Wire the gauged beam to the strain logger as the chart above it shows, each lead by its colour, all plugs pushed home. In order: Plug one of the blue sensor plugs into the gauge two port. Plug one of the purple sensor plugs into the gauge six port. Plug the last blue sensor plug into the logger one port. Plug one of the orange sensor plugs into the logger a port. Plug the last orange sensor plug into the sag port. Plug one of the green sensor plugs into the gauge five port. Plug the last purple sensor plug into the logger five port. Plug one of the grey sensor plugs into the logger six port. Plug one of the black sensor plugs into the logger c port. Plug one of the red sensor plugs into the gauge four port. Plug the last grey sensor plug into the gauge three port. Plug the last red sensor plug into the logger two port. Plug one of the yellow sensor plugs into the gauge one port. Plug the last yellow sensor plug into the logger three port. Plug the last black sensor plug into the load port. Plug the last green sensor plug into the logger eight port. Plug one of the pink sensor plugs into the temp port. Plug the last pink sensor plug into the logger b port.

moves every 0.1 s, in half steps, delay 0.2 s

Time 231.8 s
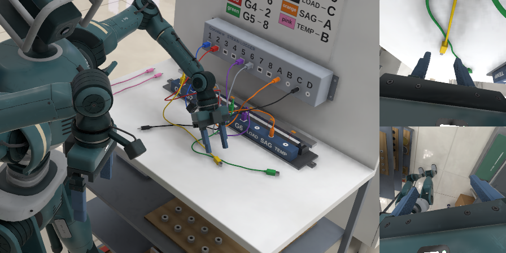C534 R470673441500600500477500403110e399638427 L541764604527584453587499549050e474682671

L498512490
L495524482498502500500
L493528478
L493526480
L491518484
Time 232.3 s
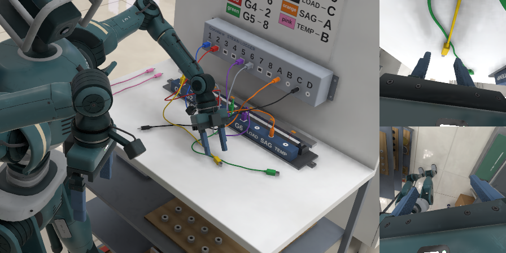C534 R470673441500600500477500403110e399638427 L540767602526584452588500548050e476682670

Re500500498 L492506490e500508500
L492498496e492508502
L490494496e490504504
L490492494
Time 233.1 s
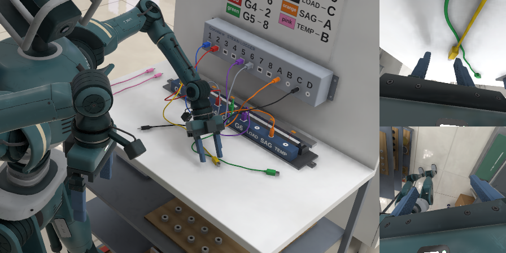C534 R470673441500600500477500403110e399638427 L537769597526584452588500548050e476684670

L498466500500502500500
L504474510500504500500
L509494522500508500500
L513504528500510500500
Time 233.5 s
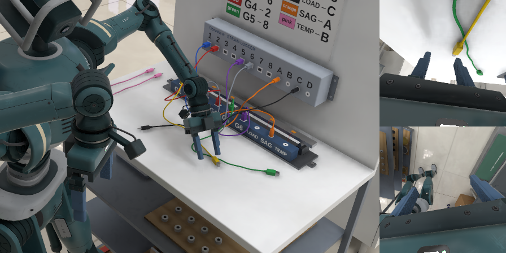C534 R470673441500600500477500403110e399638427 L535765596526584452588500547050e474683671

L511506526500510500500
L507504516
L502502506
hold
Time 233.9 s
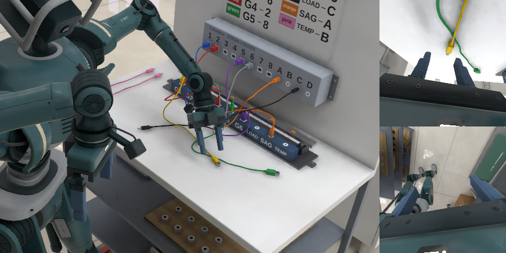C534 R470673441500600500477500403110e399638427 L537764601523584450591500541050e473683672

hold
L504508496500498502484
L508514490500494502500
L509518486502494500500
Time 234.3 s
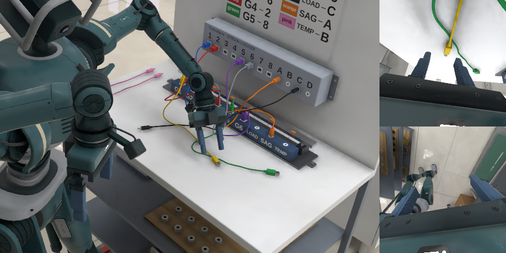C534 R470673441500600500477500403110e399638427 L537765602523584450591500541049e473683672

L510518488502494500500
L506518494
L502516498500498500500
L500516500
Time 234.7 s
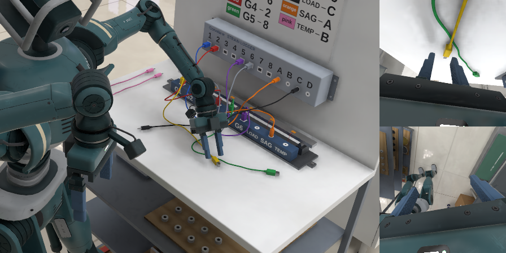C534 R470673441500600500477500403110e399638427 L539768599524584452589500545034e477684670

L502514500
hold
L500504500
hold
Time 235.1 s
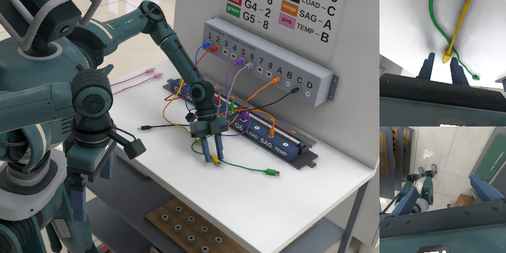C534 R470673441500600500477500403110e399638427 L540772599524584452589500545034e479685669

hold
L486498495500510500500
L474498489500522500500
L466500487500528500500
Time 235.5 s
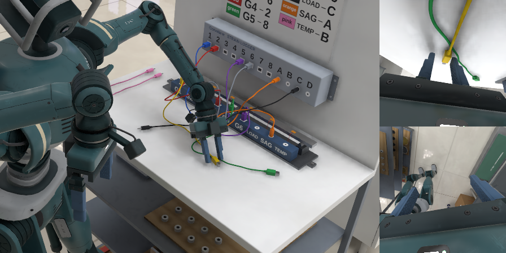C534 R470673441500600500477500403110e399638427 L539772599524584452590500545034e479685669

L470500487500528500500
L490498496500518500500
L512494506
L524494511
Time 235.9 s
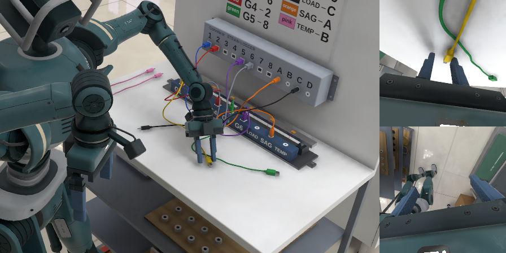C534 R470673441500600500477500403110e399638427 L533772597514584448596500527034e478685669

L525496513
L516498509
L508496504
L504496502
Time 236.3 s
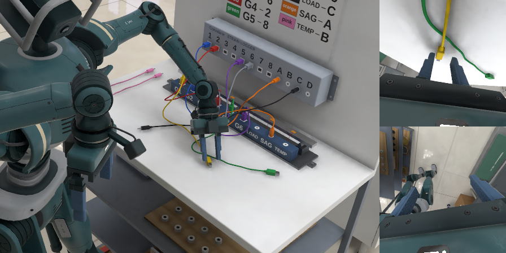C534 R470673441500600500477500403110e399638427 L537771599514584448597500526034e479685669

L504496502
L506494504
L508494504
L510496504
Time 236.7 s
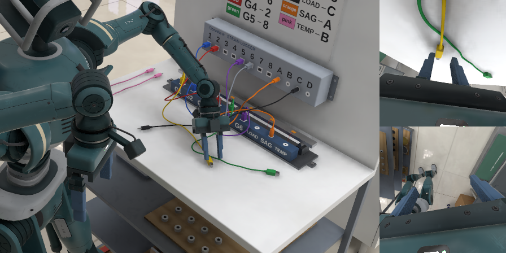C534 R470673441500600500477500403110e399638427 L538770599514584447597500526034e479685668

L510496504
L512498504
L512496504
L508482504
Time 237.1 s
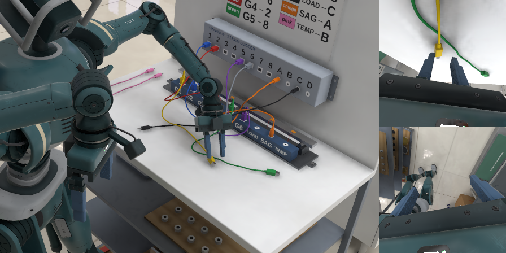C534 R470673441500600500477500403110e399638427 L541769600514584447597500526034e480685668

L500468502500498500516
L480478509500488500500
L467496515500480500500
L472506511500484500500
